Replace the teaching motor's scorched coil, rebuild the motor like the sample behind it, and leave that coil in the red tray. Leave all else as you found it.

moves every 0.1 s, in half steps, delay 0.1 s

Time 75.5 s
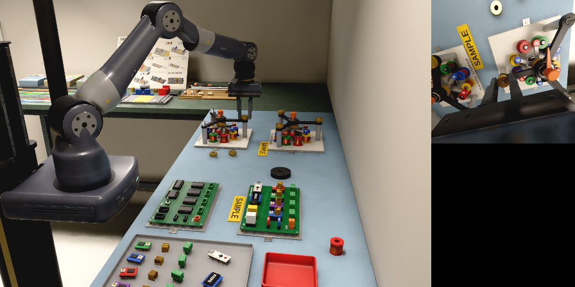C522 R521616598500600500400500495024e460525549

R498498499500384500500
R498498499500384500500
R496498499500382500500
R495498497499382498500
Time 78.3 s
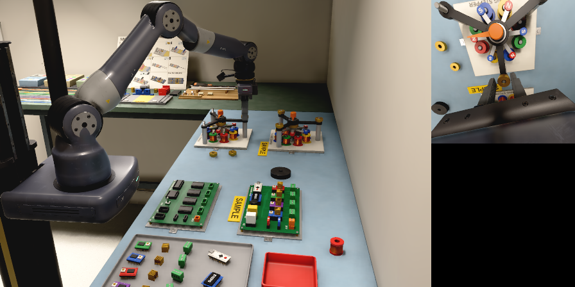C522 R521616598500600500527500596033e460525549

R498498499500616500500
R498498499500616500500
R498498499502618499500
R499498498501618498500
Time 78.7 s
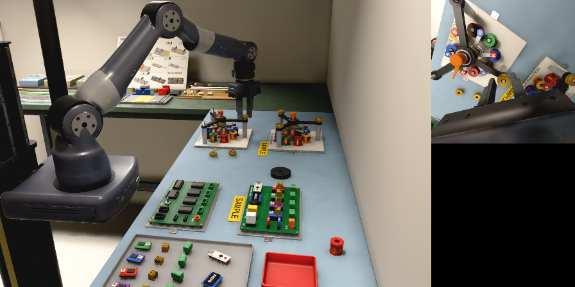C522 R521616598500600500592500540033e460525549

R499498498500616500500
R498498499500618500500
R498498499500618500500
R498498499502616499500
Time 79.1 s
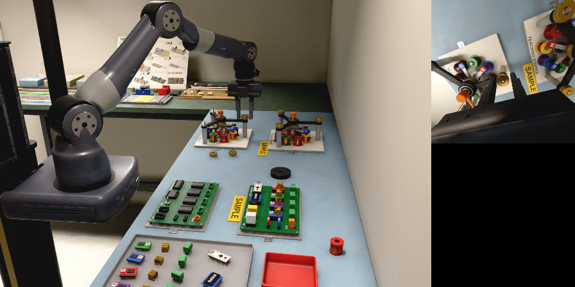C522 R521616598500600500588500453033e460525549

R499498498502616499500
R499498498502618499500
R499498498500618500500
R498498499500616500500
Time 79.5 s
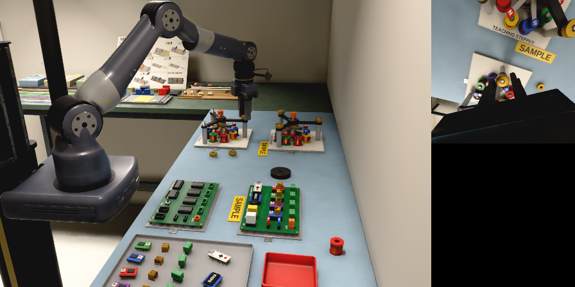C522 R521616598500600500519500402033e460525549

R498498499502616499500
R498498499502616499500
R499498498502616499500
R499498498502618499500
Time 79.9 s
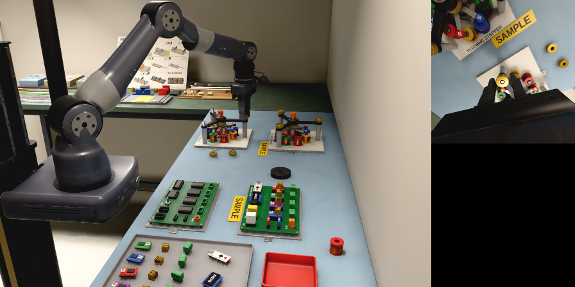C522 R521616598500600500436500423033e460525549

R498498499500618500500
R498498499500616500500
R498498499502616499500
R499498498502608499467
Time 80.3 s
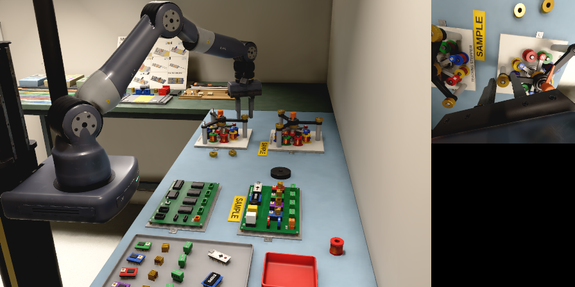C522 R521616599500600500400500502033e460525549

R499498498500568500500
R498498499500524500500
hold
R499498498500492500500
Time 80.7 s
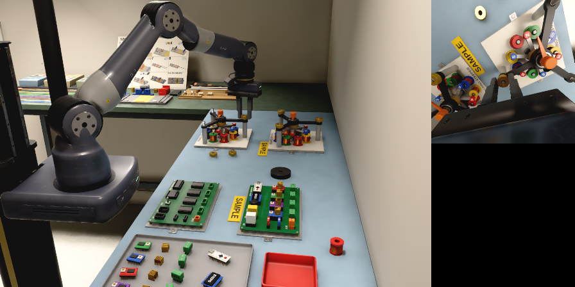C522 R521616598500600500409500542024e460525549

R499498498500450500500
R499498498500406500500
R498498499500388500500
R498498499500384500500
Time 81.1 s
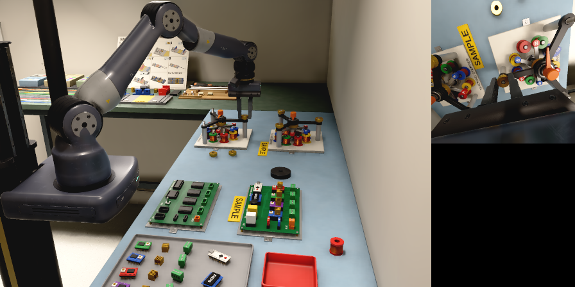C522 R521616598500600500400500495024e460525549

R498498499500384500500
R498498499500382500500
R497498497499384498500
R495498497499382498500
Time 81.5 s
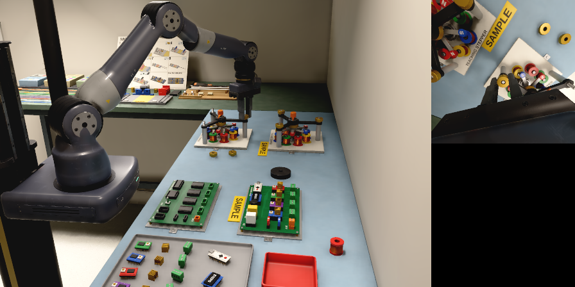C522 R521616599500600501441500419024e460525549

R495498497498382501500
R495498497498384501500
R495498497498382501500
R495498495498384501500
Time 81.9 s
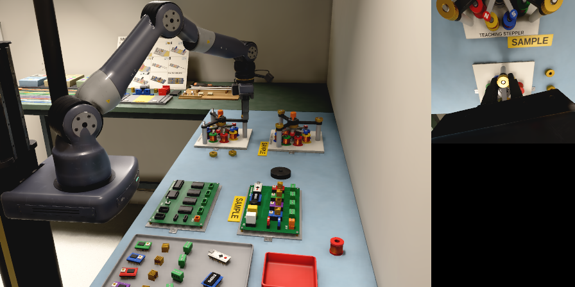C522 R521616599500600501525501403024e460525549

R495498495498382499500
R497498495498382499500
R497498495498382499500
R497498495498382499500
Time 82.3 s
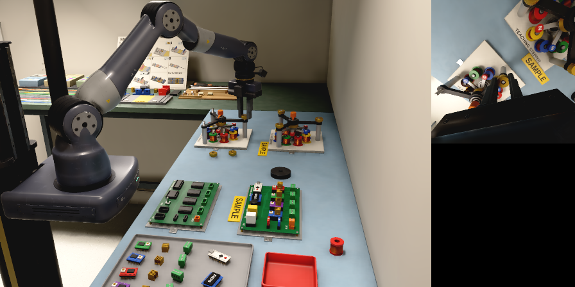C522 R521616599500600501591500459024e460525549

R496498493498382499500
R498498494498382499500
R498498494498384499500
R498498494497384497500
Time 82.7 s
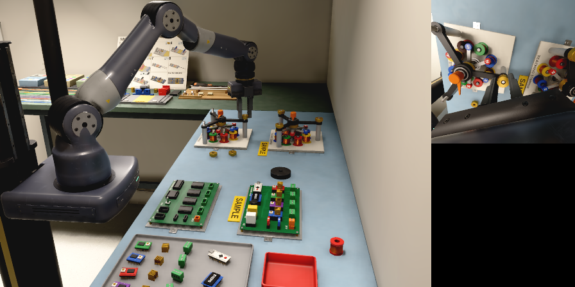C522 R521616599499600501589500546024e460525549

R498498494497382497500
R498498494498382499500
R498498494499384498500
R501498496499390498500
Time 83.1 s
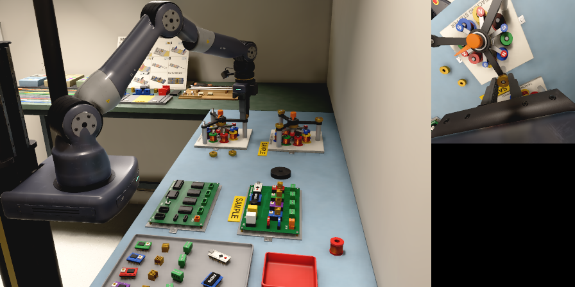C522 R521616599500600500520500598024e460525549

R501498496498432499500
R501498496500486500510
R499498496500546500509
R499498498499594498500
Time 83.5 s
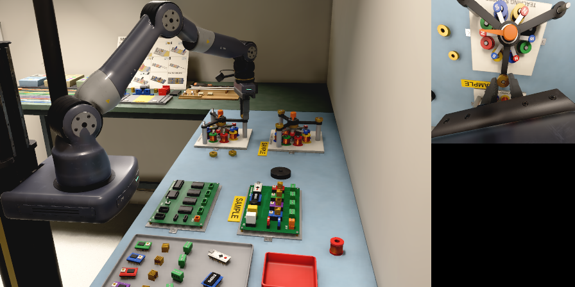C522 R521616598499600501486499599034e460525548

R498498499499614498500
R498498499500616500500
R499498498500616500500
R499498498500618500500
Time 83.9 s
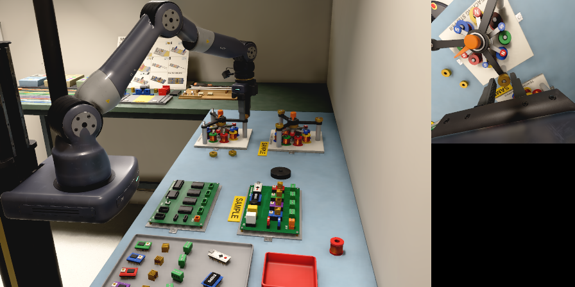C522 R521616598500600500565500576033e460525549

R498498499502618499500
R498498499502618499500
R498498499500616500500
R499498498500616500500
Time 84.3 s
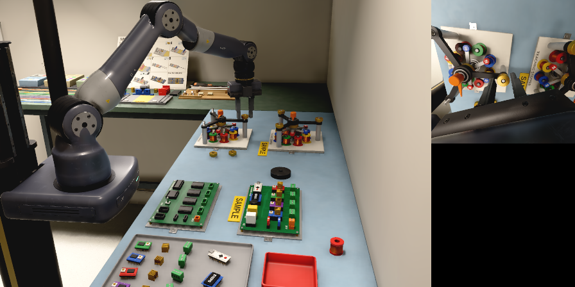C522 R521616598500600500600500496033e460525549

R499498498502616499500
R499498498502618499500
R498498499502618499500
R498498499500618500500
